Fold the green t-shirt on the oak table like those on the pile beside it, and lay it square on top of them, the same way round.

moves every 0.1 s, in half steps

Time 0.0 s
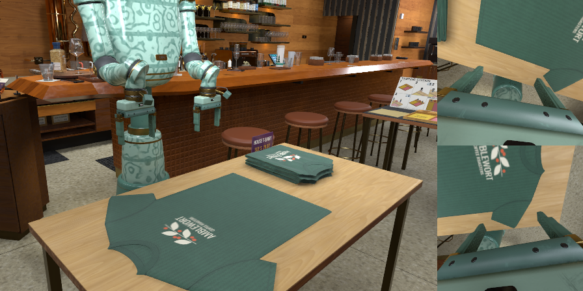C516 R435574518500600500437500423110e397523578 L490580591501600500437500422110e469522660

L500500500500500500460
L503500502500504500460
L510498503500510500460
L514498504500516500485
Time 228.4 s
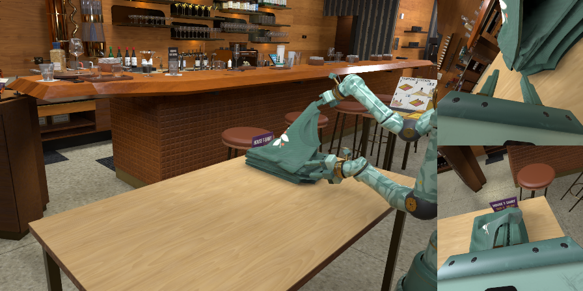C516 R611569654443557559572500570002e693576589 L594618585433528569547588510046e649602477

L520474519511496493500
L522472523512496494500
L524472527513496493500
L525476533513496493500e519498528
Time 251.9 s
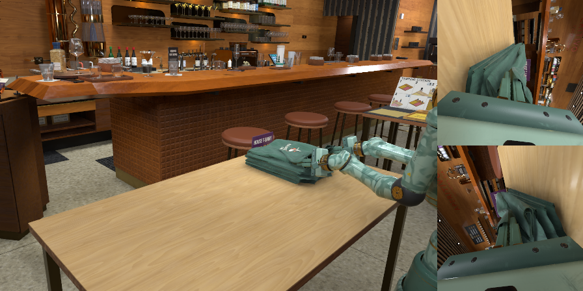C516 R632617640429529564522596481002e727601560 L586618601438529573507409542002e645600492

L503498500480510522500e472498490
L503500500480510522500
L500500500480510522500
L502498501481510520500
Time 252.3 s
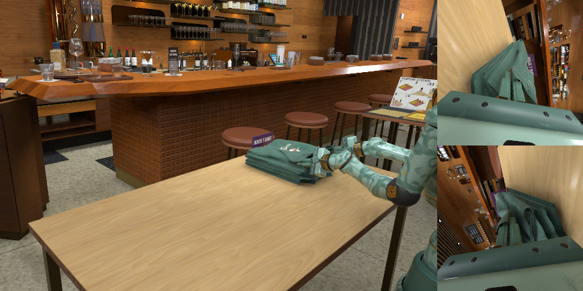C516 R632617640429529564522596481002e727601560 L587618601439530573525419554002e640599491

L503498500481510520500
L503498500482508522500
L500498500484508520500
L500500500485508516500
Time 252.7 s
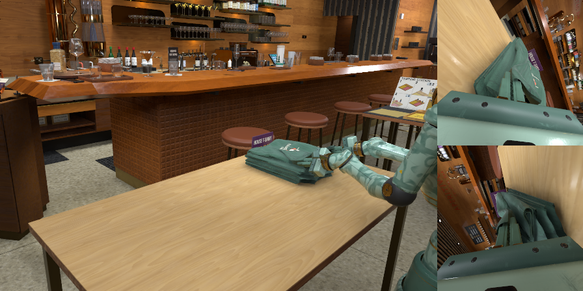C516 R632617640429529564522596481002e727601560 L587617601439530573540432562002e637599490

L503500500486506514500e480496496
L503498500489504514500
L500498500494504508500
hold
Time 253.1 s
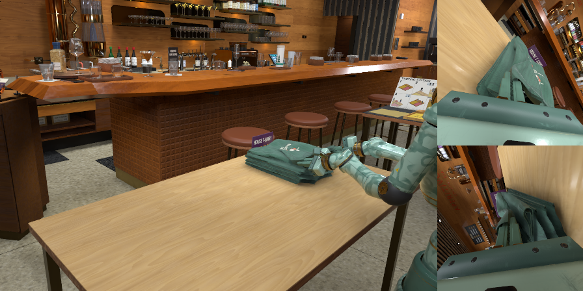C516 R632617640429529564522596481002e727601560 L587618601439531573548441565002e634598490

hold
hold
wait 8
R503500497 L504500498
R504500495501498498500 L507500495
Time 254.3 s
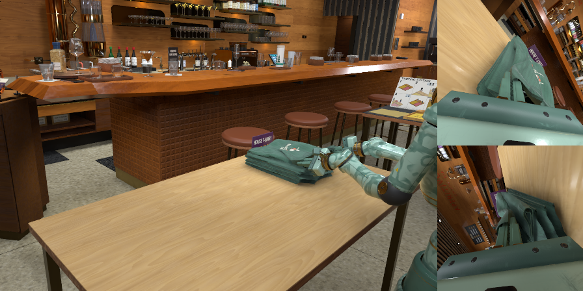C516 R632617640429529564522596481002e727601560 L588618601439531573548441565002e634598490

R506502492504498495500 L509500492499500502500
R506502492505498497500 L509500492
R508502491505498497500 L512502492
R509504492504498495500 L512502492
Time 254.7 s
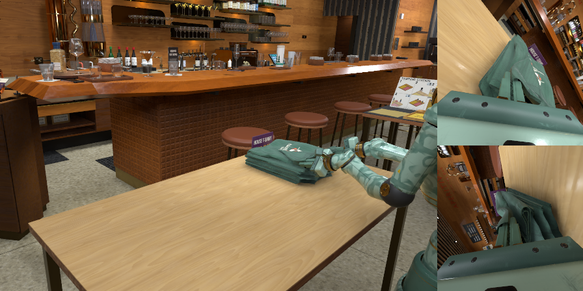C516 R633617639428529564525596484002e729602560 L590618599439531573548442565002e635599488

R508504494504498495500 L511500493
R504500495 L507500495
R503500497503500500500
L501500498
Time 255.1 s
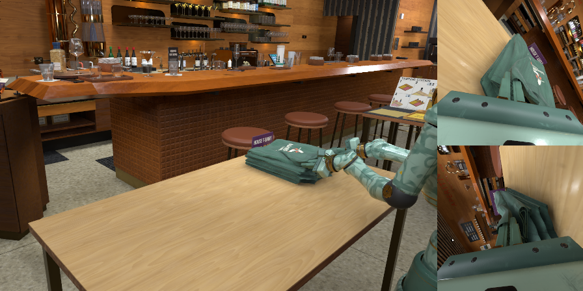C516 R634618638429529564527595486002e730602559 L591618598439531573548442565002e636599487

hold
hold
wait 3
R500498500500500500514 L500500500500500500514
hold
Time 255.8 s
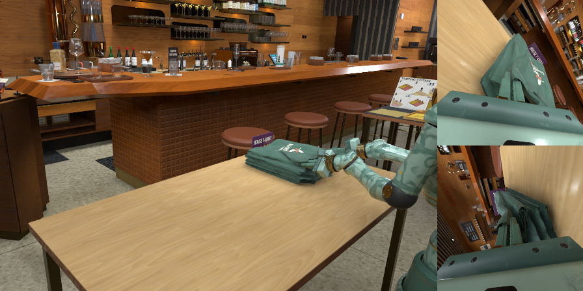C516 R634618638429529564527595487016e730602559 L591618598439531573548442565005e636599487

L501498498
hold
hold
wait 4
R504498495 L503498497
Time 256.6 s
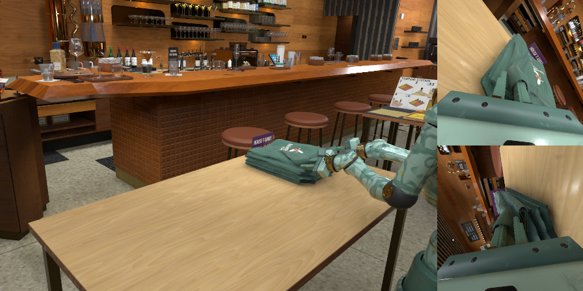C516 R634618638429529564527595487016e730602559 L591618598439531573548442565016e636600487

R508498494 L506498492
R512496489 L509496489
R513496487 L511494486
R516496487 L513494484
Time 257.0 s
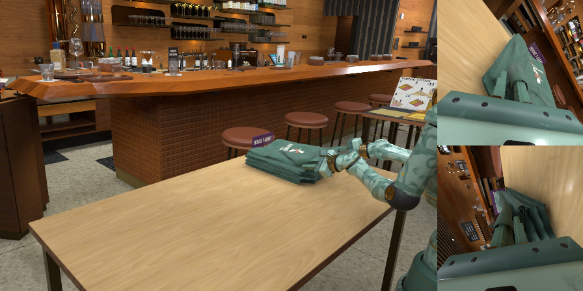C516 R636617636429529564527595487016e732602557 L593618596439531573548442565016e637600485

R518496484 L515494481
R520494482 L516494480
R521492481 L518492478
R521494481 L518492478
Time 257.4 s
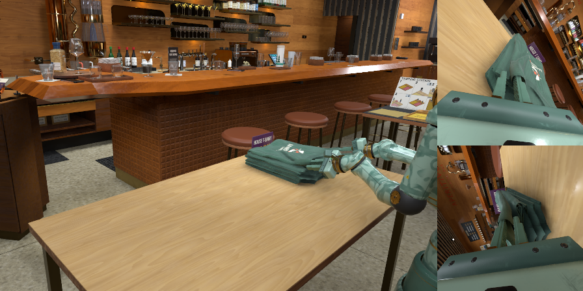C516 R640616632429529564527595487016e736602553 L596617592439531573548442565016e640601480

R521494481 L519494480e506502479
R520494482 L518494481
R520496482 L515494481
R515494484 L514494483
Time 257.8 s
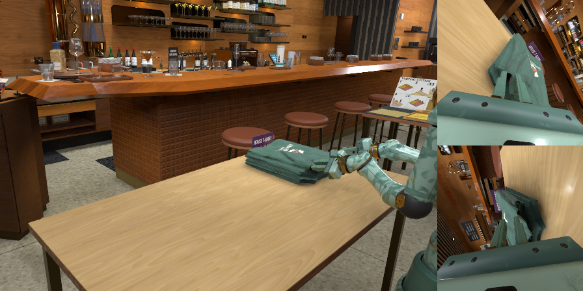C516 R645615628429529564527595487016e741602549 L600615588439531573548441565016e642602476

R514496486 L513496484
R512496489 L511496486
R510498490 L509496489
R507498495
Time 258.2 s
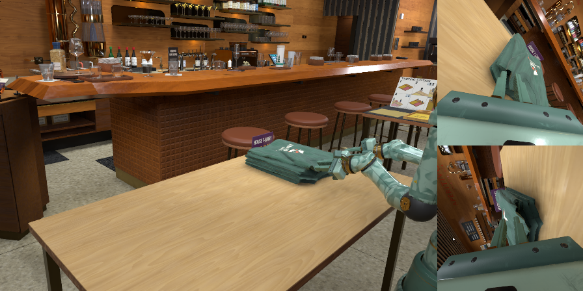C516 R647615626429529564527595487016e743602547 L602614585439531573548442565016e644602473

hold
L500500500
hold
R501498498 L501498498
R503496500498498499500 L497492500497500500500
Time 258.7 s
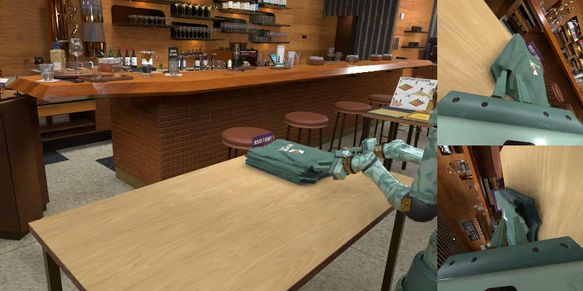C516 R648615625429529564527595487016e743602546 L603614584439531573548442565016e644602473

R504492498500494497500 L493484505493504502500
R504488501500492497500 L491476511490506502500
R506488499500492497500 L491474511490506502500
R506488499501492496500 L490472510489506501500
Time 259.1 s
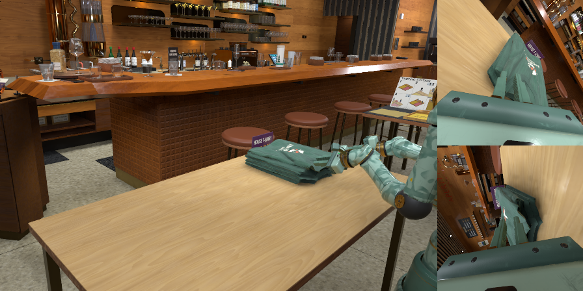C516 R649612625426531560530595488016e747602551 L601610586441535573551447567016e640601475

R506486499499490494500 L487472510487508503500e465492515
R507484501498488496500 L486472511487508503500e461490517
R507484501498488496500 L486472514487508503500
R508484499501490496500 L485476516487508503500
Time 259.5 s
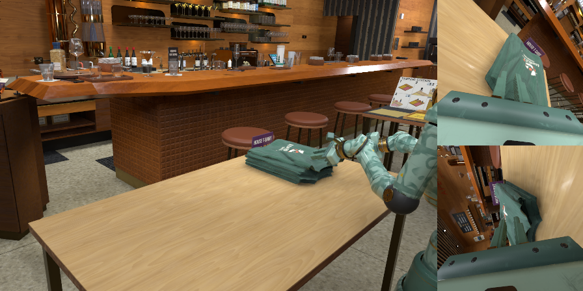C516 R650609626423534553534593490016e753602558 L598604589445541573557454569016e633600479

R508484499499488494500e529494544 L482478516485510503500
R508484499499488494500e531492551 L480484518485510503500
R508482499499488494500e528488548 L480490518485510503500
R508480499499486494500e526486547 L479494519485512503500
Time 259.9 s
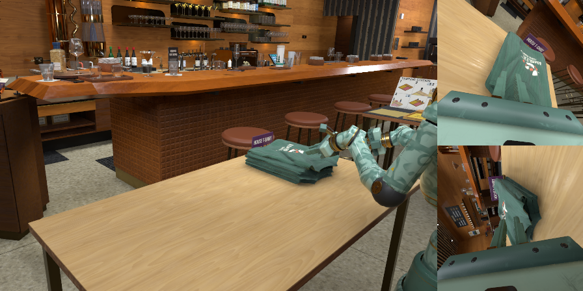C516 R652605625420537546539592493016e758600568 L593601593449548571563464569016e626597484

R508480499499486494500e526484547 L481494520486514501500
R508482499499486494500e525484546 L480498522486514501500
R510482500499486494500e523482547 L480498525486514501500
R511482499499486494500e523480547 L480498528485514503500
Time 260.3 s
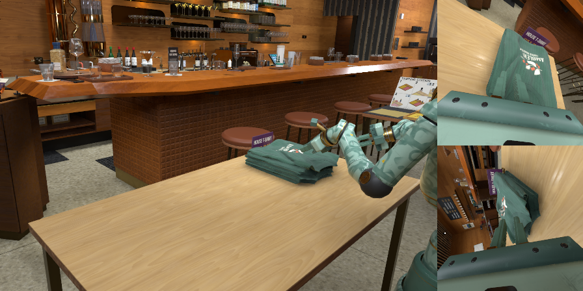C516 R654602625417541538543590497016e764597577 L589601598455555571570472566016e618592489

R510480498499486494500e523478547 L480498528485514503500
R508480499499486494500e521476548 L480498528486514501500
R510480500499488494500e520474545 L479498529486514501500
R510480500499488494500 L480498530486514501500
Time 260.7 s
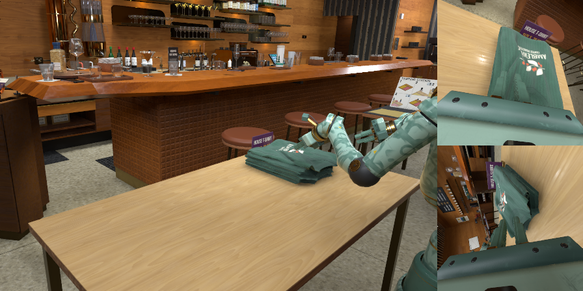C516 R656598625416545530547588501016e768592587 L584601605461561569577481561016e612586496

R510482500499486494500 L480498530486514501500
R510482498499486494500 L480498530486514501500
R510482498499488494500 L480498530487512503500
R510484498498488496500 L482498529487512503500
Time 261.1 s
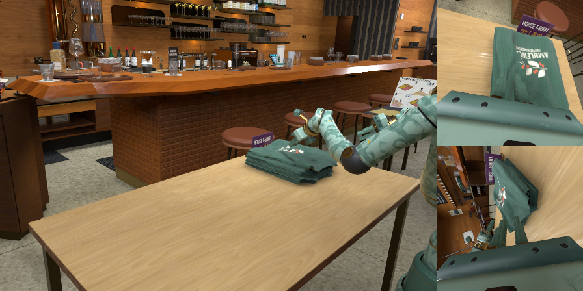C516 R658594625415548521550586505016e772585596 L580601611466568566583488555016e608580504

R508484499498488496500 L483500530487512503500
R508486499498490496500 L483500530489512501500
R507486501501490496500 L484500529489510501500
R508486499501490496500 L484498526490510502500
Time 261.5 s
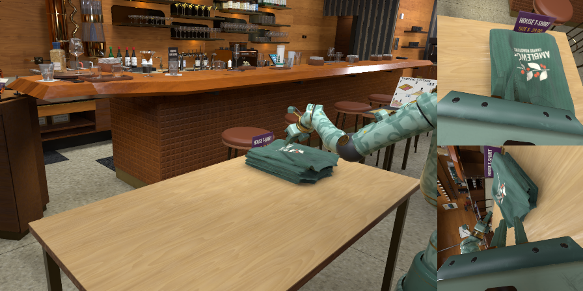C516 R659591625415551514552585509016e774580602 L576601618471573562587494549016e606572513

R508486499500492497500 L485498524490510502500
R506486499500492497500 L485500524492508501500
R506488499500492497500 L487500523492508501500
R506492499500494497500 L491500514
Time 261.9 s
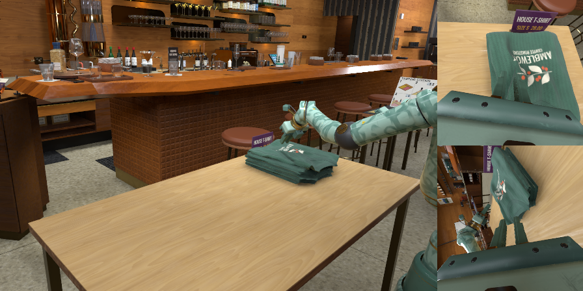C516 R660589625416553509554584512016e776575606 L573601623474577559590497544016e606565520

R501496498
hold
hold
L500498500
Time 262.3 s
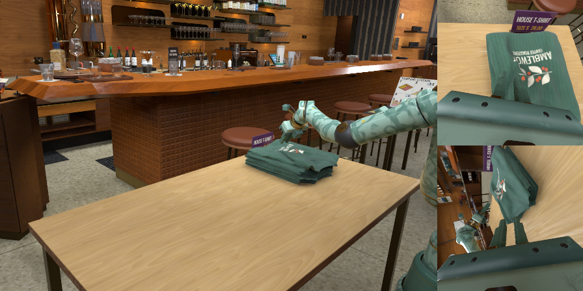C516 R660588624416553509554583512016e776574607 L573601623474576559590497543016e607564521

B503500500
B508500500
B514500500
B519500500
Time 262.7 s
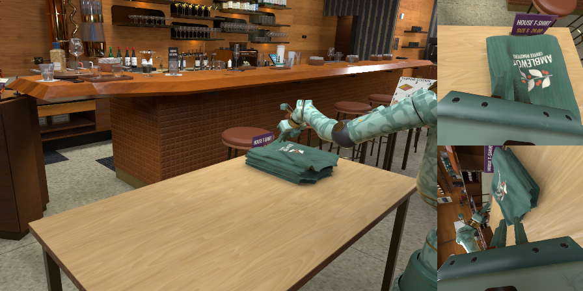C516 R658588627416553509554583512016e774574609 L570601626474576559590497544016e604564524

B522500500
B521500500
B517500500
B511500500
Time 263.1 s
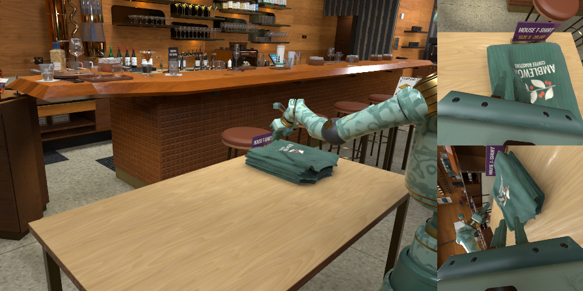C516 R652589633416553509554583512016e768574615 L564601632474577559590497544016e599564530

hold
hold
hold
L501502498
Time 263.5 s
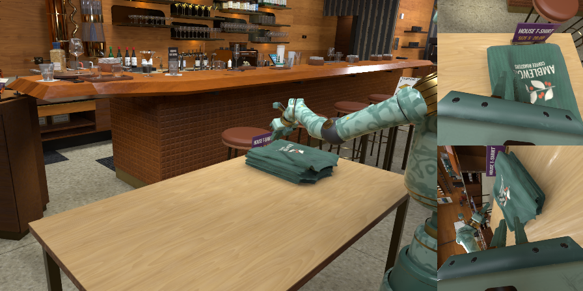C516 R652588633416553509554583512016e767574616 L564601632474576559590497544016e598564531

L500508497
L500510497
L503510497
L503510497
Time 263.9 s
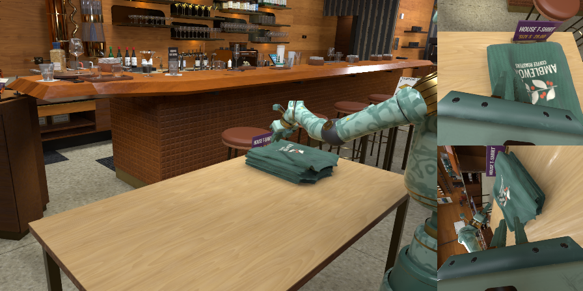C516 R652588634416553509554583512016e767574616 L564603632474576559590497544016e598565530

L501512496
L501512496
L503510497
L501508498
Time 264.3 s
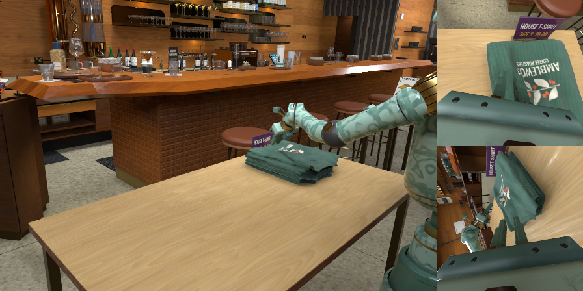C516 R652588634416553509554583512016e767574616 L564606631474576559590497544016e598566529

L500510497
L501510496
L501510496
L503510497
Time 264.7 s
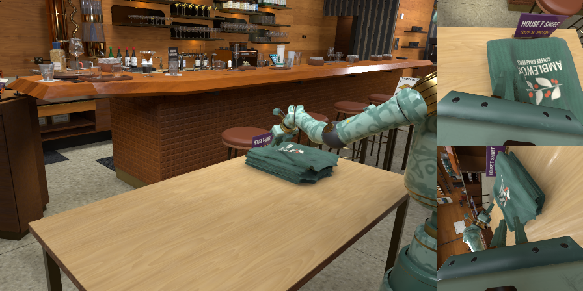C516 R652588634416553509554583512016e767574616 L564608631474576559590497544016e599567529

L503512497
L503512497
L501510496
L501510498
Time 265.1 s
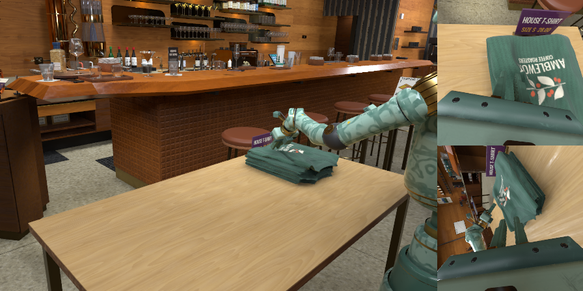C516 R652588634416553509554583512016e767574616 L565611630474576559590498544016e599568528

L501510498
L503510497
L501510496
L501510496
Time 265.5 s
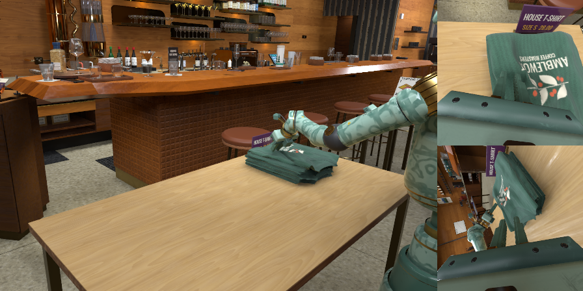C516 R652588634416553509554583512016e767574616 L565613630474576559590497544016e600569528

L503510497
L501510498
L501508498
L501508498
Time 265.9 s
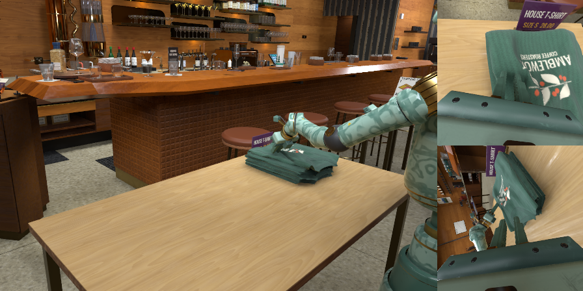C516 R652588634416553509554583512016e767574616 L565615629474576559590497543016e600570528

L501508498
L500510500
L500510500
L501510498
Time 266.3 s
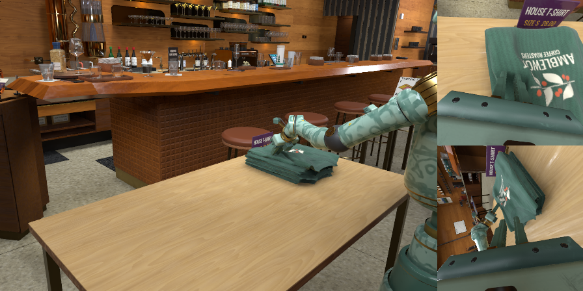C516 R652588634416553509554583512016e767574616 L565617630474576559590497543016e601570528

L500510497
L500510497
L500510500
L501512498
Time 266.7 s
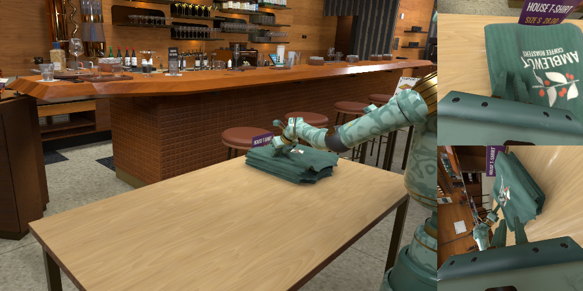C516 R652588634416553509554583512016e767574616 L565620629474576559590497544016e601570528

L501510498
L501510498
L500510500
L500496500
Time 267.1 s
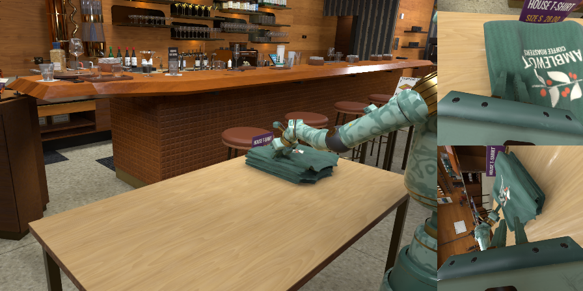C516 R652588634416553509554583512016e767574616 L565622629474576559590497543016e602571529

hold
hold
L500500500
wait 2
L498500499
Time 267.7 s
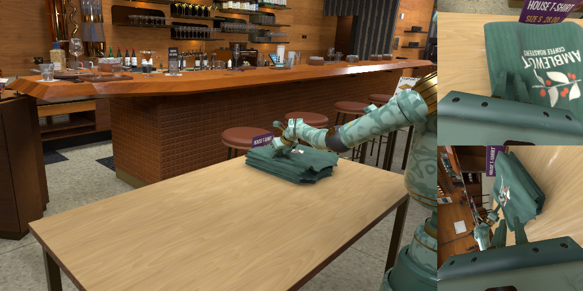C516 R652588634416553509554583512016e767574616 L565621629474576559590497544016e602570529

L495500496500502500500
L492498494
L489498494
L489500494
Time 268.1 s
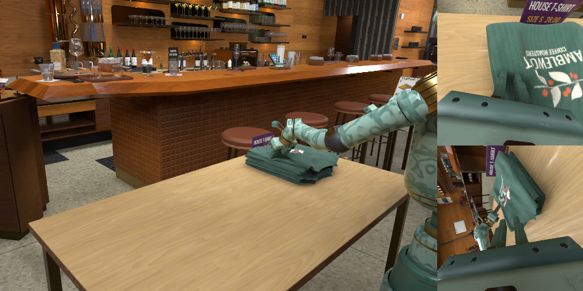C516 R652588634416553509554583512016e767574616 L564621628474576559590497543016e601570528

L489500491
L489498491
L489498491499500502500
L491498492
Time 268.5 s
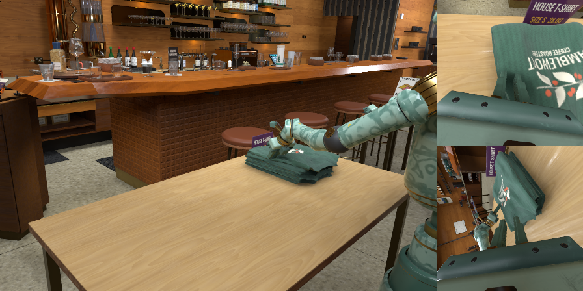C516 R652588634416553509554583512016e767574616 L561621627474577559590498543016e600570527

L492500494
L492500494
L494500495
L497498497
